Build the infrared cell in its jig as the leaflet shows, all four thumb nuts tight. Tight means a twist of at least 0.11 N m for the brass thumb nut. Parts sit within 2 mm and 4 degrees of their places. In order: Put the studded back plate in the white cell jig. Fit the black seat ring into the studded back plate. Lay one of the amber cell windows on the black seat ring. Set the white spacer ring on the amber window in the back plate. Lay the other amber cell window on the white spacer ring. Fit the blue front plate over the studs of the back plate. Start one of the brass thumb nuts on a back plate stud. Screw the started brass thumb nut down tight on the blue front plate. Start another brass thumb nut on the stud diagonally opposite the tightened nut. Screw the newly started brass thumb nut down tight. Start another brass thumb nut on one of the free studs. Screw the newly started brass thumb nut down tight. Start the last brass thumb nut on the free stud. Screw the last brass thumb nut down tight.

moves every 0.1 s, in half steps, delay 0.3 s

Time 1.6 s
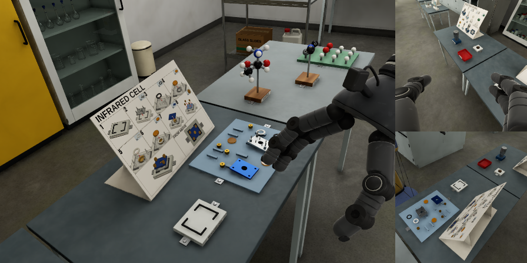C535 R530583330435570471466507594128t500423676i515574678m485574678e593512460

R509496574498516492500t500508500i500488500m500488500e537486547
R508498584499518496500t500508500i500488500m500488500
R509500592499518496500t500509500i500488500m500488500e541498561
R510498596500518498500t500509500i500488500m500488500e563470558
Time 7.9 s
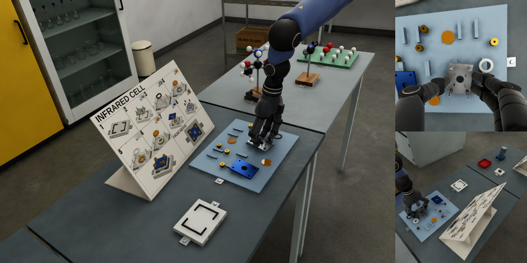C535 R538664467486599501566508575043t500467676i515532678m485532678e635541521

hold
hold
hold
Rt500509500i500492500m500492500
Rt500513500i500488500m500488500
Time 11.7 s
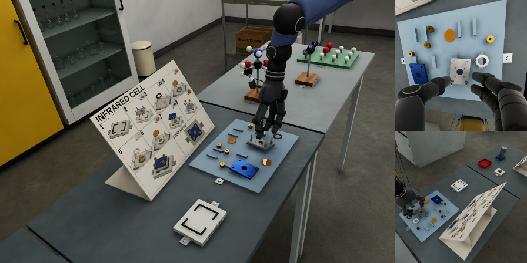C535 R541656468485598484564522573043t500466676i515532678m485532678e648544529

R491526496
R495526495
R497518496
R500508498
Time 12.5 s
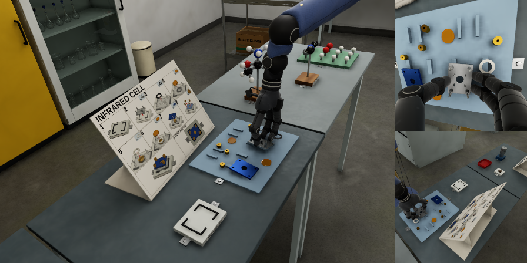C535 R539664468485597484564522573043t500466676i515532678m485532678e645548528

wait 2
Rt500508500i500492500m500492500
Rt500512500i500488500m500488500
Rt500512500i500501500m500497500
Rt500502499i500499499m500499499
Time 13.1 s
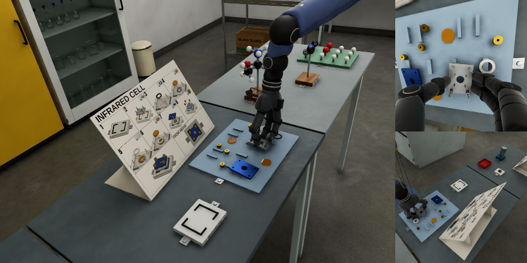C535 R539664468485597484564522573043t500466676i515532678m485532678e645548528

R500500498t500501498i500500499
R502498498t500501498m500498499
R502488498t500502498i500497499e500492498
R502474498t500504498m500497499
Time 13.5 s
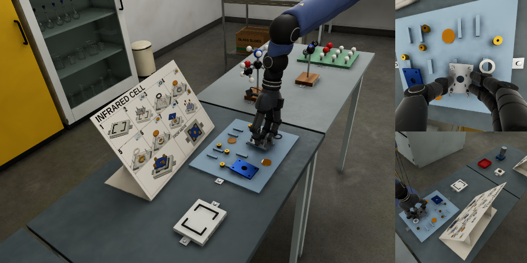C535 R539664468484597484564523573032t500474677i515529678m485528678e645548528

R500462498i500497499
R502462498t500505499i500495499m500495499
R502470498t500505499i500495499m500495499
R500482498t500500502i500498501m500498501
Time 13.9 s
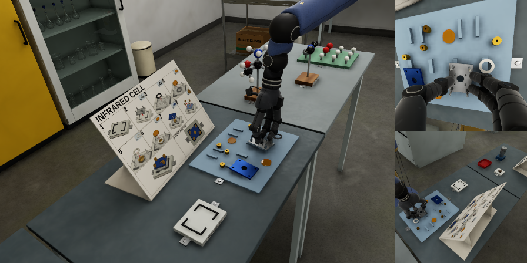C535 R539662468485597484564523573029t500475675i515527677m485526677e646546528

R499490496t500499503i500499502m500499502
Rt500500503i500499502m500499502
Ri500497501m500497501
R502496498t500506498i500495499m500495499
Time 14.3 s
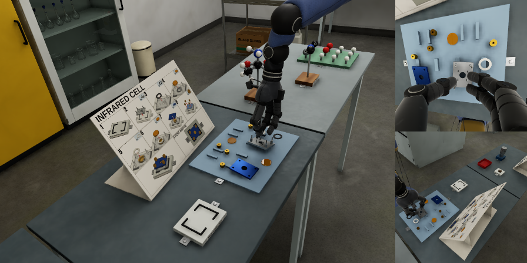C535 R539656468485597484564523573020t500479674i515522676m485522676e647543528

Rt500501500i500498500m500498500
R502498498504500497500t500493500i500505500m500506500
R503498495514500487500t500485501i500513500m500514500
R503498493522500479500
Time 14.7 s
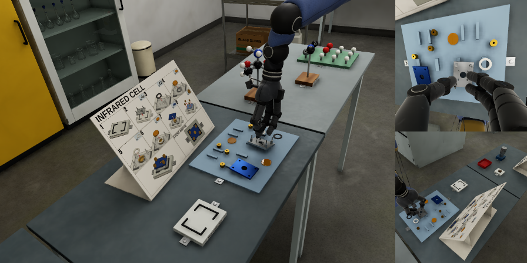C535 R539656468485597484564522573018t500480677i515520678m485520678e647543528

R505498493522498479500t500492500
R512500498i500504500
R513500501491498508500
R513500503478498521500
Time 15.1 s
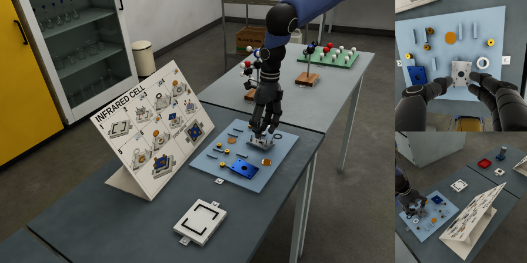C535 R539656468494600494566508575040t500468677i515530678m485531678e635538520

R509498506479500519500
R502498500488500511500
hold
hold
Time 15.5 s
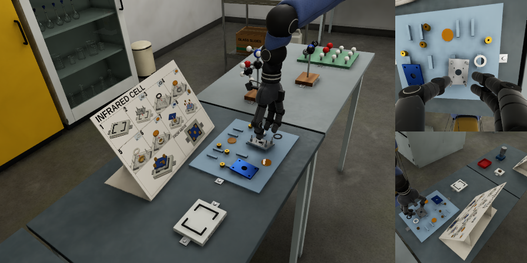C535 R541656468490599489564515575044t500466677i515532678m485533678e643541526

hold
hold
hold
hold
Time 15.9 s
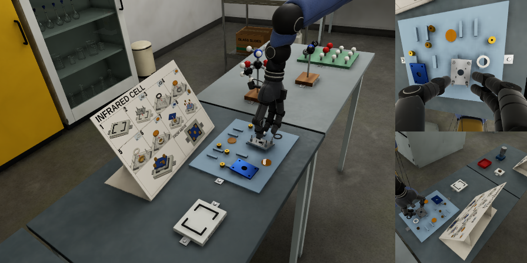C535 R541656468486598484563522574044t500466677i515533678m485533678e648544529

hold
hold
hold
R500500498
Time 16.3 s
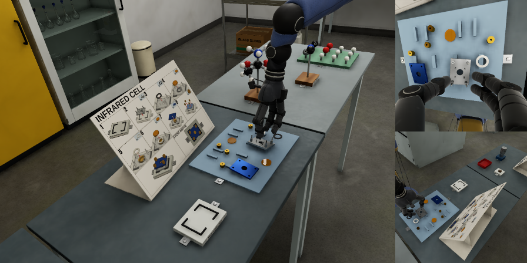C535 R541656468486598483563522574044t500466677i515533678m485533678e648544529

R496506499
R491514498500502500500
R489522498
R491528496
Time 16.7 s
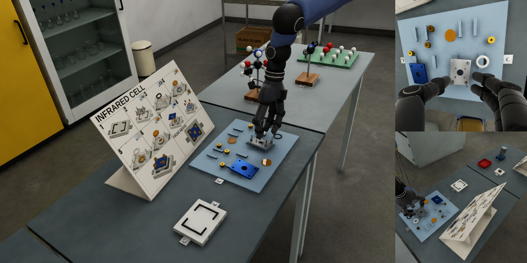C535 R541657468486598484563522574044t500466677i515533678m485533678e648544529

R495526495500500502500
R497516495
R499508496e498504500
hold
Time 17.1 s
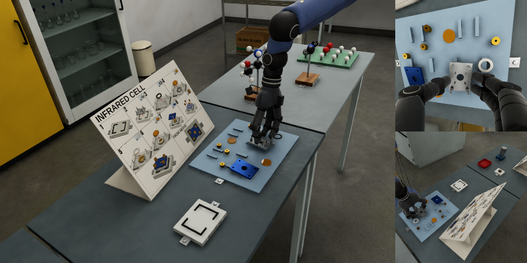C535 R539662468486598483564522574044t500466677i515533678m485533678e645547528

R502498498
hold
hold
hold
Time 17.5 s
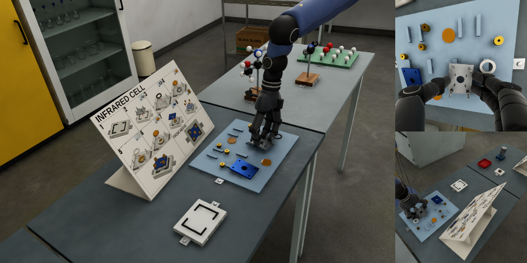C535 R539664468485597484564522574044t500466677i515533678m485533678e645548528

Rt500509500i500492500m500492500
Rt500512500i500488500m500488500
Rt500509500i500500501m500497500
Rt500501498i500499499m500500499
Rt500501498i500501499m500501499
R502498498t500501498i500499499m500499499
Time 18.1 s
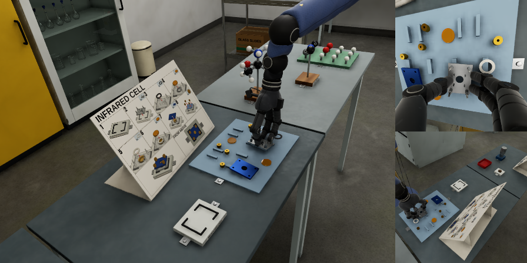C535 R539664468485597484564522574033t500472677i515528679m485527678e645548528

R502486498t500503498i500498499
R502474498m500498499
R501464496t500504499i500497499m500497499
R499462496t500504500i500496500m500496500
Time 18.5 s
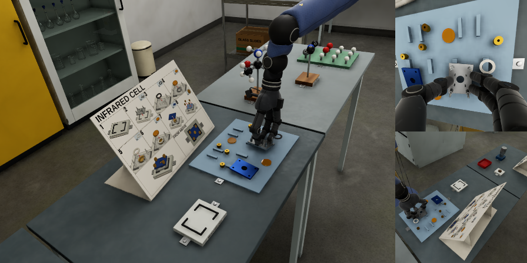C535 R539663468485598483564522574032t500473675i515528677m485528677e645547528

R500468498t500504500i500496500m500496500
R500482498t500500502i500498501m500498501
R502490498t500500502i500498501m500498501
Rt500500502i500498501m500498501
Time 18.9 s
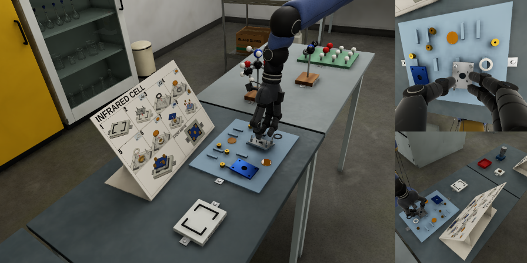C535 R539657468485597484564522574024t500478674i515525677m485525677e646545528

Ri500496501m500497501
Rt500504499i500497499m500497499
Rt500498500i500501500m500501500
R501498496507500494500t500489500i500510500m500510500
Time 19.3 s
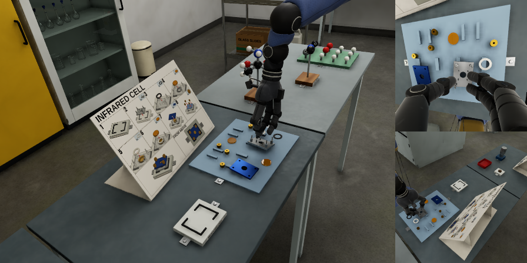C535 R539655468485597484564522574021t500478676i515522678m485522678e646543528

R503498495517500484500t500486501i500512501m500512501
R505498493522500479500i500510500
R509498492523500481500i500505500
R512500498505498495500m500502500
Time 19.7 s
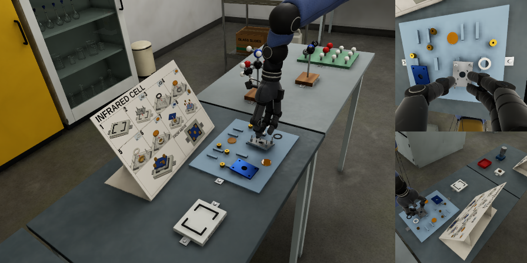C535 R539656468488598487564518575029t500473676i515525678m485525678e645543527

R511500502482498514500
R511500506476500521500
R509500502483500516500
R499496496491500508500
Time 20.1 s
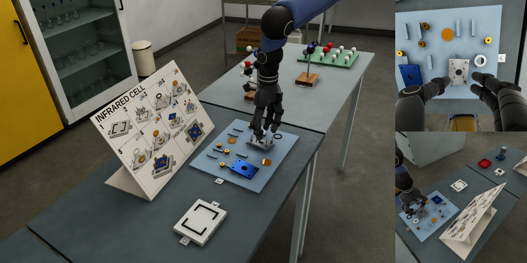C535 R541656468493599491564511576044t500466677i515532678m485532678e640540524

hold
hold
hold
hold
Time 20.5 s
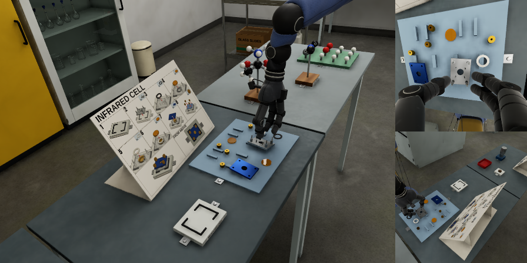C535 R541656468486598483563522574044t500466677i515532678m485532678e647544529

hold
hold
hold
R500502498
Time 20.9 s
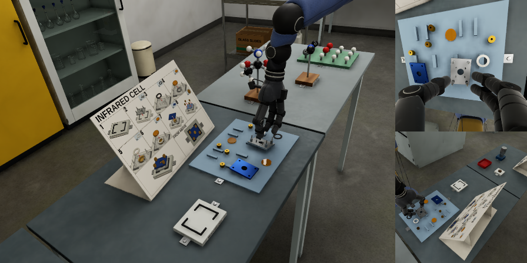C535 R541656468486598483563522574044t500466677i515532678m485532678e648544529

R496506501500500502500
R494516501
R492522500
R491526498
R493524495500500502500e491512498
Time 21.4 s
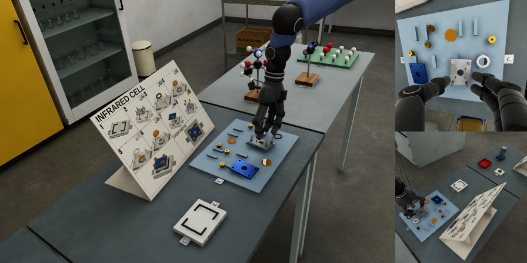C535 R541657468485598483563522574044t500466677i515532678m485532678e648546529

R497518495
R499508496
hold
hold
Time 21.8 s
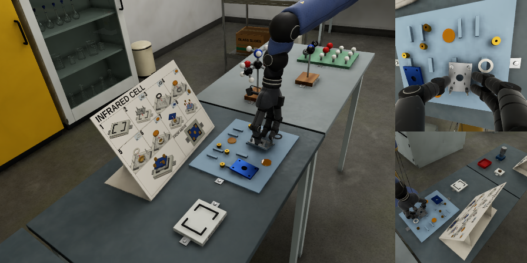C535 R539663468485597483563522574044t500466677i515532678m485532678e646548529

hold
Rt500509500i500492500m500491500
Rt500513500i500488500m500488500
Rt500506500i500499500m500496500
Rt500503498i500499499m500499499
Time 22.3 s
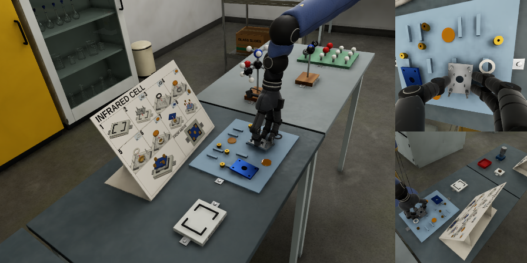C535 R539664468485597483563523574043t500466677i515532678m485532678e646548528

Rm500500498
R501496496t500508497i500492498m500494498
R501486496i500492499
R502474498t500508498m500493499
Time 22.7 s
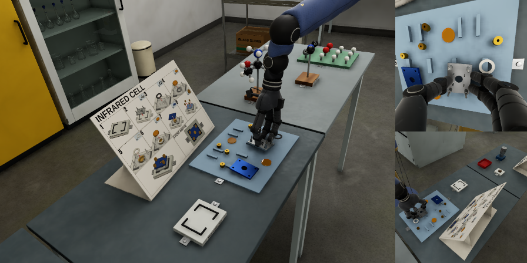C535 R539664468485597483563523574036t500470677i515529678m485528678e646548529

R500464498t500508498i500494499
R500460498t500509498i500493498m500493498
R502464498i500492498m500492498
R502478498t500510497m500491498
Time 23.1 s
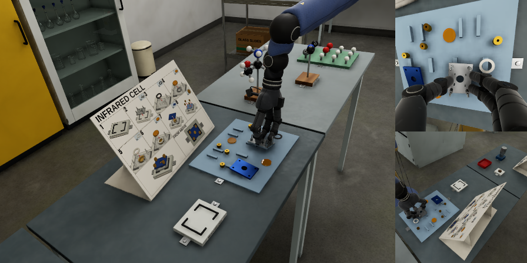C535 R539662468485597483563523574032t500472676i515527678m485527678e646547529

R499490496
R499494496t500512496i500491497m500490497
hold
Rt500513496i500489497m500489497
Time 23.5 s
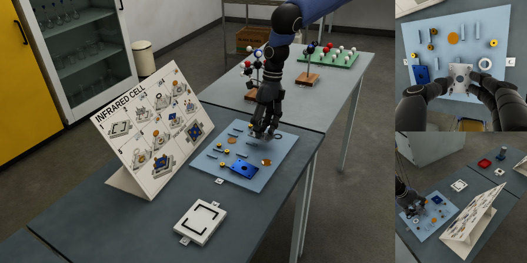C535 R539656468485597483563523574032t500472677i515527678m485527678e647544528

hold
Rt500515495i500488496m500488496
hold
R499494496502502502500t500517495i500487496m500487496
R498490492505506505500
R494482479509516514500
R484470461514530526500
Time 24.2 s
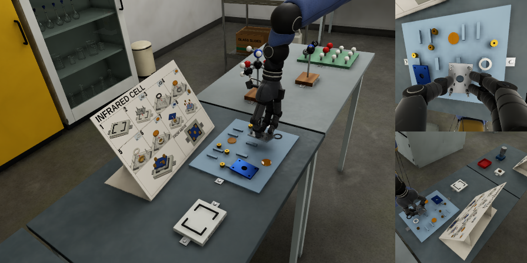C535 R539656468485597483563523574032t500472677i515527679m485527678e647544528

R469462439516540536500
R452458416511546543500e454492475
R439462396501548545500e431496462
R431466384493544546500e412508449
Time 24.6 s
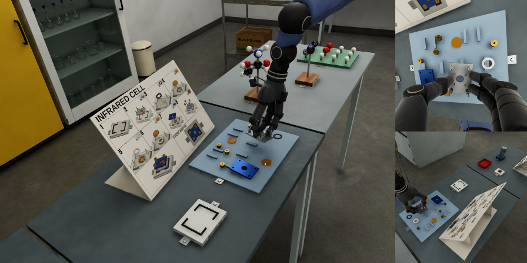C535 R536652463470595495571526565031t500473677i515527679m485527678e646542527

R425474379482540539500e406520444
R423482379471538527500e408528442
R422492382463536516500e414536442
R422496382459532511500e423542445
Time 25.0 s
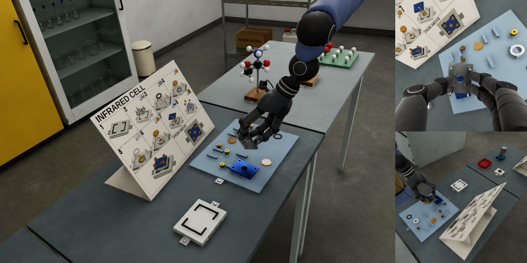C535 R523645444445583509577547543031t500473677i515527679m485527678e633541520

R422498384459532500500e418540433
R422498384459534490500e411534417
R426504391464536475500e408540405
R435516407471536461500e407538391
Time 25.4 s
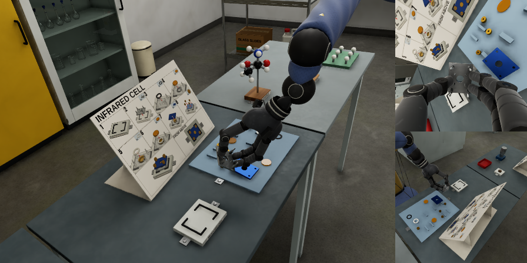C535 R506643419436577505577564507031t500473677i515527679m485527678e613547506

R447524425478534454500e411528380
R462526447486534452500
R474530463492534451500e429494368
R482532475496528454500e441470367
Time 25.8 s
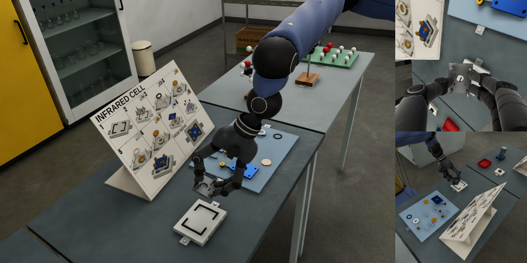C535 R491646397452588499584546470031t500473677i515527679m485527678e593554485

R489532488502520459500e452464369
R495524495502510473500e470476404
R500512498502504489500e485486450
Re496494480
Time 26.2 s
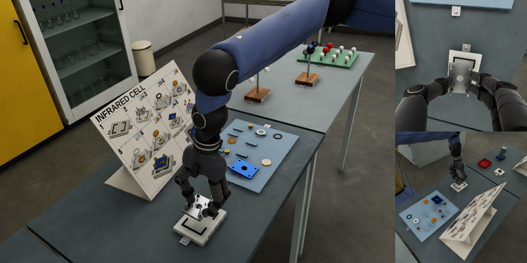C535 R485653388487599499584511447031t500473677i515527679m485527678e579553457

hold
R502498500
hold
hold
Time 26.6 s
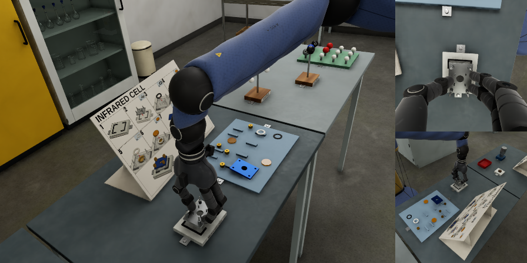C535 R485657387500600501582500443031t500473677i515527679m485527678e575548445

hold
hold
hold
hold
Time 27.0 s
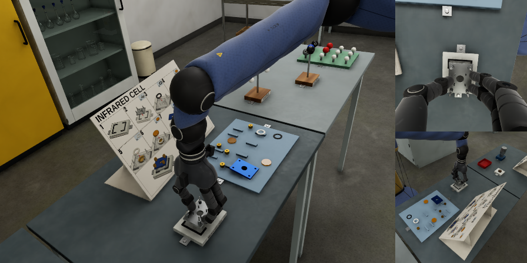C535 R485658387499600501582501443031t500473677i515527679m485527678e575548445

hold
hold
R502496500
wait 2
R502498500e496498489
R502502500500500498500e497494486
R500508500e497494486
R498514502500500498500e495502485
R498516500e495504485
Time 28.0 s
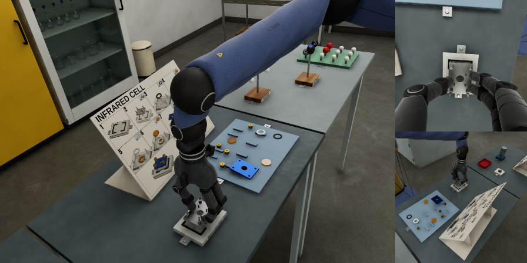C535 R485658388500600501582500443031t500473677i515527679m485527678e575547444

R502518500e495502487
R502510498e498498490
R502502500e498496490
R502498500e498498492
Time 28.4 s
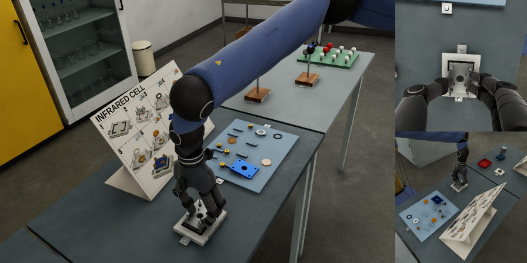C535 R484662388501600500582499443031t500473677i515527679m485527678e574547442

R502498500
hold
hold
hold
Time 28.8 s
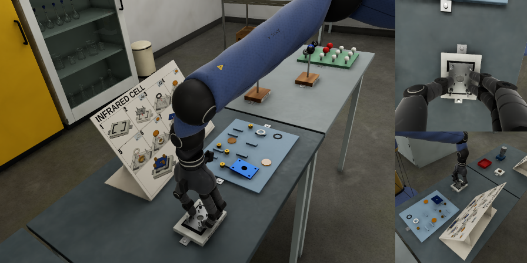C535 R484663388501600500582499443031t500473677i515527679m485527678e574545441

Rt500515494i500488496
Rt500507497i500494498m500494498
Rt500499499i500501499m500501499
R502498500t500496500i500504500m500504500
Rt500495500
hold
Rt500498500
hold
